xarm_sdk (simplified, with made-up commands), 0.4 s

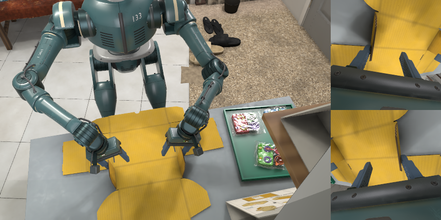R 574 -96 828, 0 33 -94, 1 -94 -33, 67. L 575 112 827, 0 -33 -94, 0 -94 33, 67. Base. Camera 1147 -24 1824, -61 11 -79, 19 98 -1
right.set_servo_cartesian([574.0, -96.4, 827.8, -160.7, -0.2, 0.3])
right.set_gripper_position(518)
left.set_servo_cartesian([575.1, 111.6, 827.1, 160.7, 0.0, 0.0])
left.set_gripper_position(521)
base.move(0.0, 0.0, 0.0)

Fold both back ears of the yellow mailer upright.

right.set_servo_cartesian([574.5, -66.6, 814.9, -152.6, -0.1, 0.3])
right.set_gripper_position(328)
left.set_servo_cartesian([575.2, 81.6, 814.9, 152.7, -0.1, 0.1])
left.set_gripper_position(324)
base.move(-0.1, -0.1, 0.0)
